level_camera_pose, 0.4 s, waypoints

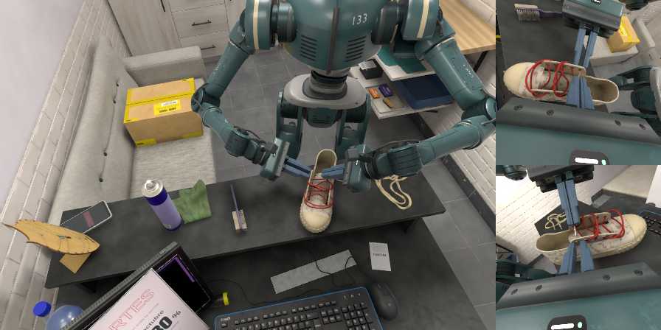R 97 711 517, 87 42 -24, -33 14 -93, 9. L 152 691 495, -68 65 34, 31 -16 94, 1. Base. Camera 785, -7 79 61, 100 9 0
R524678379587542476467514407009 L538673374432565534531484594001 B500500500

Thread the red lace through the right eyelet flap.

R525678379587542476468514407010 L538673374432565534531484594000
